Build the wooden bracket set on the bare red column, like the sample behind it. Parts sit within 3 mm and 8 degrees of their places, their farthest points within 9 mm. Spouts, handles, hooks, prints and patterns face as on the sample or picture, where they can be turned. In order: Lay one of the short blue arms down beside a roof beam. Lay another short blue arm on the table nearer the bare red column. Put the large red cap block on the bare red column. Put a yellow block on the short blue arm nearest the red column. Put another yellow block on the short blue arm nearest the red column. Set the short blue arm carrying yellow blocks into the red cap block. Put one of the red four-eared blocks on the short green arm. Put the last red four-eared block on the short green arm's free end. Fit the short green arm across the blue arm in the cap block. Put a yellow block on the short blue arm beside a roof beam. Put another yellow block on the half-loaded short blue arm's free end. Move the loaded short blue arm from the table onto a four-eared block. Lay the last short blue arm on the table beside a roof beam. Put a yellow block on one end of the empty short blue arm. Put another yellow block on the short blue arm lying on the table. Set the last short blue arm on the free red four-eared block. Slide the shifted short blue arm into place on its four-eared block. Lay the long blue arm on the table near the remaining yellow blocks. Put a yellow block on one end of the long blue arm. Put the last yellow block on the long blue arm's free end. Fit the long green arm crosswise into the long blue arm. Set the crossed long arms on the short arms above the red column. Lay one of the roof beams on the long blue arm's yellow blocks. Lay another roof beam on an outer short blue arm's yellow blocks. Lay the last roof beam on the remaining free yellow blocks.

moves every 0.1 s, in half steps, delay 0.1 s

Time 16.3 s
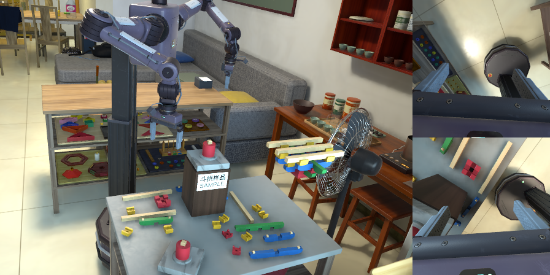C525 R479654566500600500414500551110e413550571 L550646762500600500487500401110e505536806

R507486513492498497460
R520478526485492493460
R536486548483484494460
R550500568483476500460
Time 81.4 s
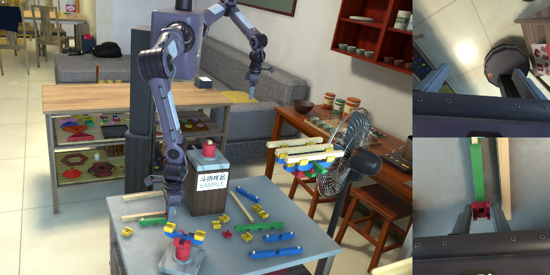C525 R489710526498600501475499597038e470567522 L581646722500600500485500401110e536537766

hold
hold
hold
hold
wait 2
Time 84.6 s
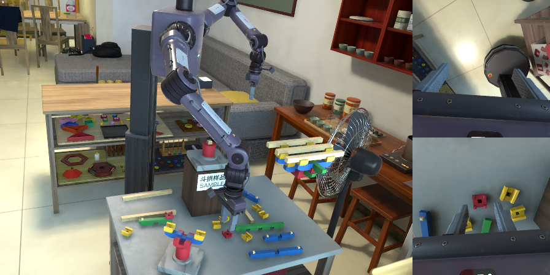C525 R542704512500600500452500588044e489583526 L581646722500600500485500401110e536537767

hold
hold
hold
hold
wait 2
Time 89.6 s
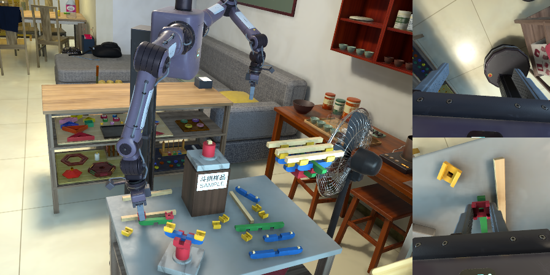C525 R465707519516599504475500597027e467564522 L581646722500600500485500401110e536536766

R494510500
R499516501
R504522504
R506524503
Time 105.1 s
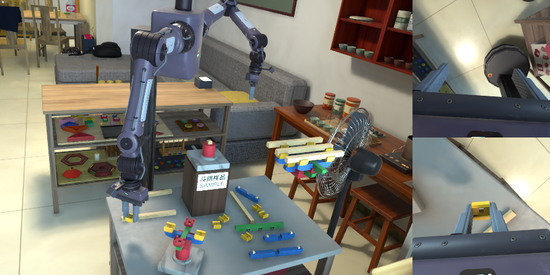C525 R459697504504600499409504541027e464556523 L581646722500600500485500401110e536536766

R567428491495476483500
R572428491493472482500
R578430488492472480500
R581430488492474480500
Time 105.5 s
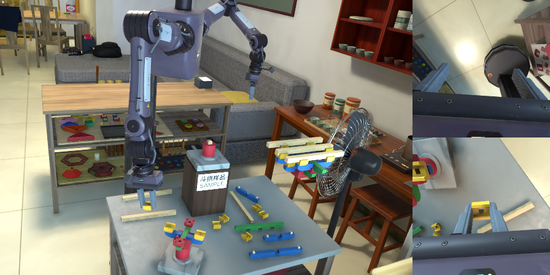C525 R475681502518598496404518523027e458542527 L581646722500600500485500401110e536536766

R584430491490474482500
R585432495489474480500
R585436501488476479500
R585442507485476479500
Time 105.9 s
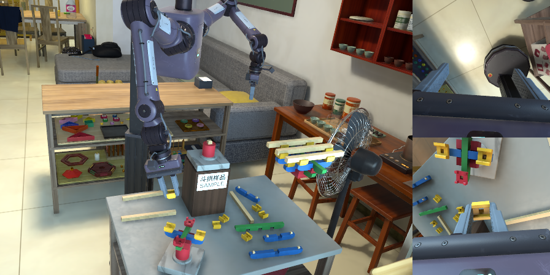C525 R494666500533594494406533502027e456532531 L581646722500600500485500401110e536536766

R580450514483476477500
R579456521482476479500
R577464528480478480500
R575472533480478480500
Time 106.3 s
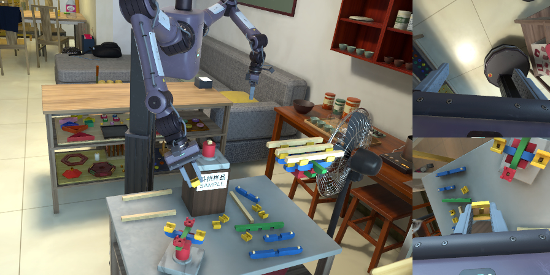C525 R512656503549586489414546480027e454527534 L581646722500600500485500401110e536536766

R574480542479478481500
R573486549476476484500e499522490
R569492556475476486500
R567498560475478488500
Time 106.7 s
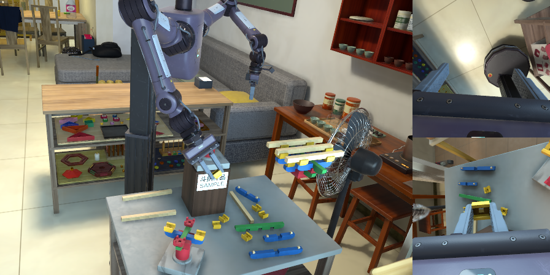C525 R529652512562577485426551456027e454529533 L581646722500600500485500401110e536536766

R563500562473478493500
R560498559473476495500
R559498557473476498500
R553498552475478500500
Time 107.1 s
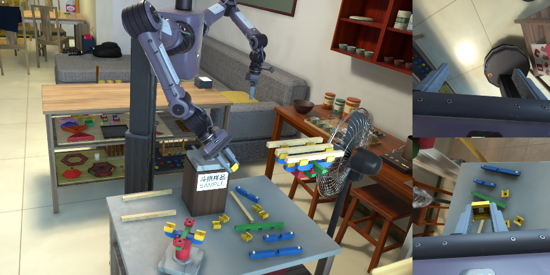C525 R544652525569570482438543434027e457537529 L581646722500600500485500401110e536536766

R529498533484486501500
R507498510494496500500
hold
hold
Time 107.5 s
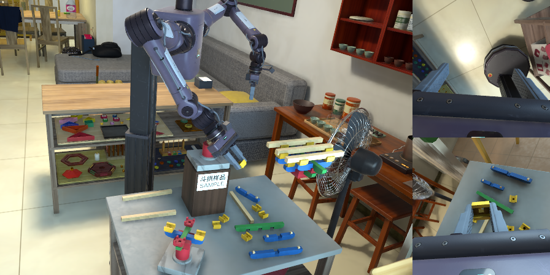C525 R550652531570569480444536425027e460542526 L581646722500600500485500401110e536536766

hold
hold
R499500499
hold
R497500500
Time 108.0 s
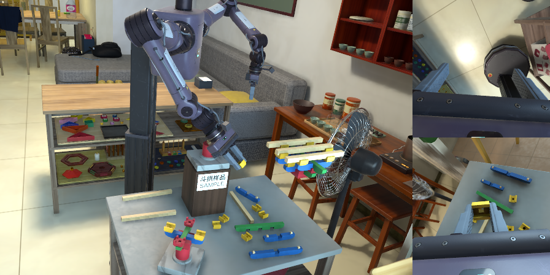C525 R550652531570569480444536426027e460542526 L581646722500600500485500401110e536536766

hold
hold
R520498523489490503500
R541498541477480508500
R545500546473478512500
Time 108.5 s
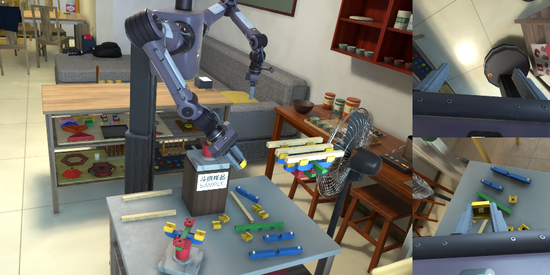C525 R551652532570568480446533423027e460543526 L581646722500600500485500401110e536536766

R541500544474476514500
R533500543479476515500
R528502540480478517500
R524508541480476520500
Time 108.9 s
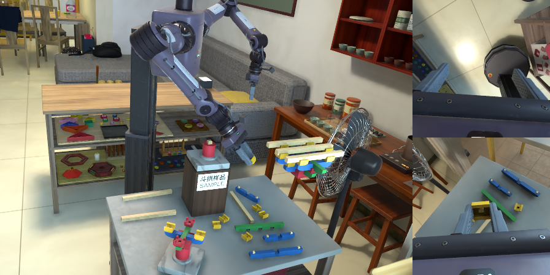C525 R561653542566572479459512410027e465552523 L581646722500600500485500401110e536536766

R519514540483476522500
R517518540486476522500
R511524543486476522500
R505528542486476522500
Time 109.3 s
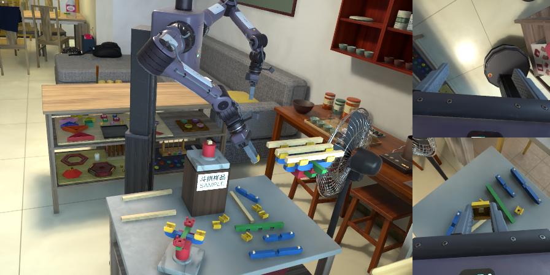C525 R566656551558579481476494403027e471562522 L581646722500600500485500401110e536536766

R502530542486476522500
R498536544488474522500
R495540544488474522500
R492544547490474524500
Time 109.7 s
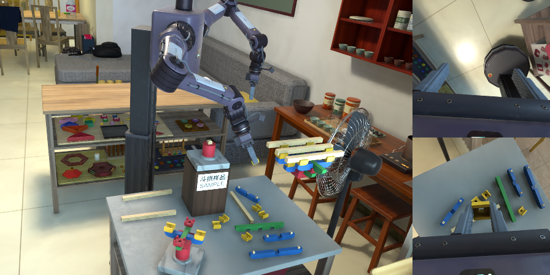C525 R567663561547586482498481402027e481575523 L581646722500600500485500401110e536536766

R490550547491474523500
R487552547491472523500e553546523
R484554549493472521500
R484554546493472521500
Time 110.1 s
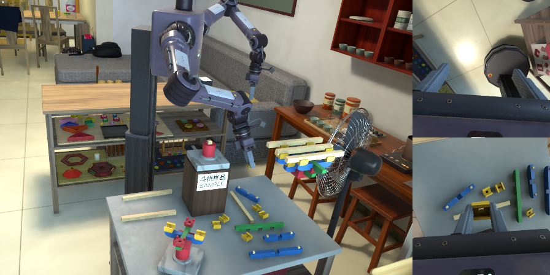C525 R566674571535592484522475406027e492586527 L581646722500600500485500401110e536536766

R483556542494470520500
R485552537496470518500
R487550535496470518500
R487550532496468518500
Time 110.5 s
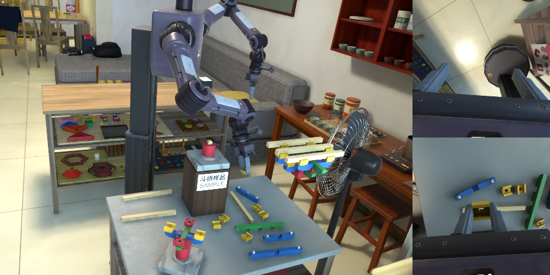C525 R563686580524596486547476415027e501595533 L581646722500600500485500401110e536537766

R488548528496470516500
R490548524498476513500
R491548523500484511500
R493542515501492507500
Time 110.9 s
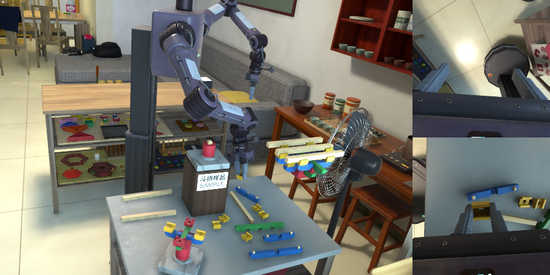C525 R561698587514598487567481428027e507601540 L581646722500600500485500401110e536537767

R496530507
R497514503
hold
hold
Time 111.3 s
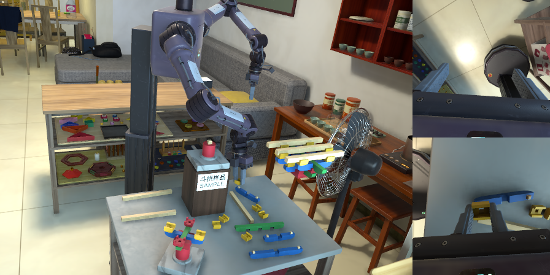C525 R560705590511599488570484431027e509604543 L581646722500600500485500401110e536537767

R497500497
hold
hold
R499506496
R501512493499498501500
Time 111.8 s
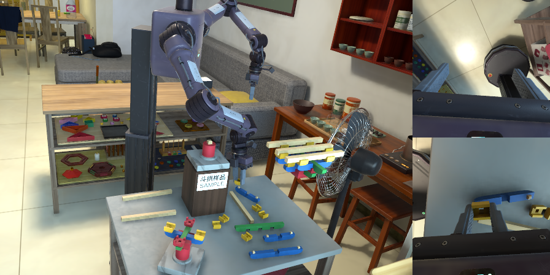C525 R560705589512599488570484430027e509604543 L581646722500600500485500401110e536537767

R500514494
R499512499
R494510503
R493512504
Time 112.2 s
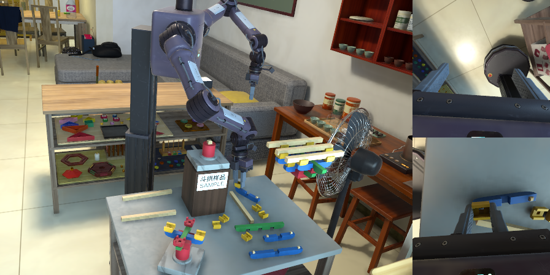C525 R560708588511599488571484431027e509605543 L581646722500600500485500401110e536537767

R497516500
R501520496
R501522496
R500528494
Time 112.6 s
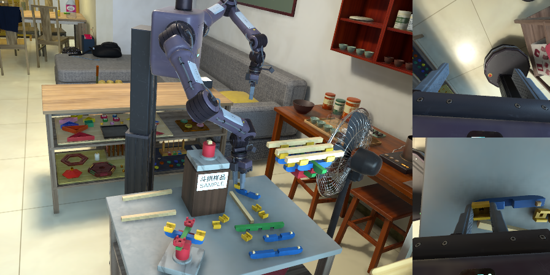C525 R560710589512599488571483431027e509605544 L581646722500600500485500401110e536536766

R499528493
hold
hold
hold
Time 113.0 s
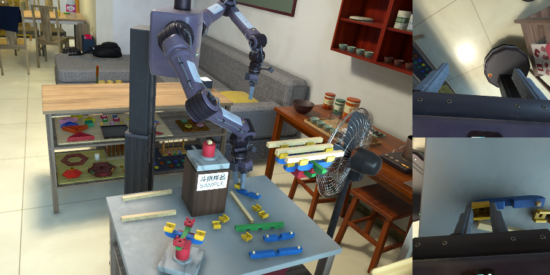C525 R561710589512599488571483431027e510605544 L580646723500600500485500401110e537536766

R496514499
R496502501501500501500
R497498503507500507500
R500496500514500514511
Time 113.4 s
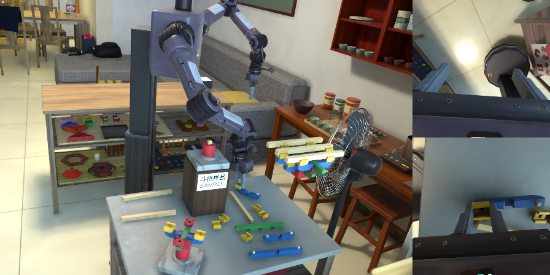C525 R561710589512599488571483431027e510605544 L581646722500600500485500401110e536537766

R500496497517500514500
R499496496515500513500
R499498496508500509500
R500498500
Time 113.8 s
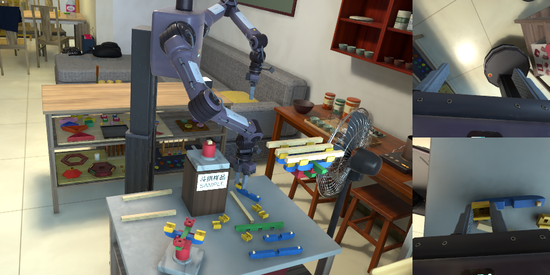C525 R561709589500600500572500430029e511604545 L581646722500600500485500401110e536537767

R500498500
hold
hold
hold
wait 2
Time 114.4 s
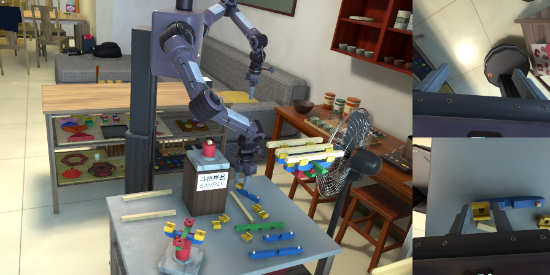C525 R561709589500600500572500430038e511604545 L581646722500600500485500401110e536537767

hold
R497500497
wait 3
R497474500
R499452499500502500497
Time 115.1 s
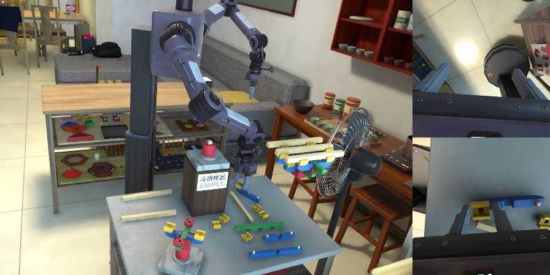C525 R561709588500600500572500430038e511604544 L581646722500600500485500401110e536537767

R504452496499508499500
R506464494497516497500
R511472489499526496500
R514478486499532496500
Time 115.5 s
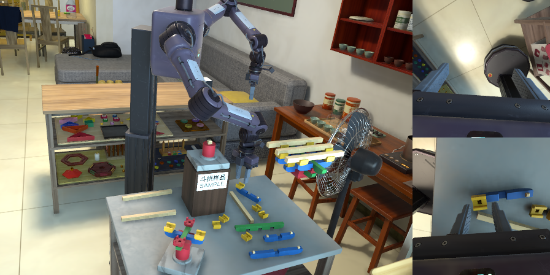C525 R562700588501600499567499426035e511601542 L581646722500600500485500401110e536537767

R519482485499534493500
R521484482497536491500
R523484478497536491500
R523486475499536493500
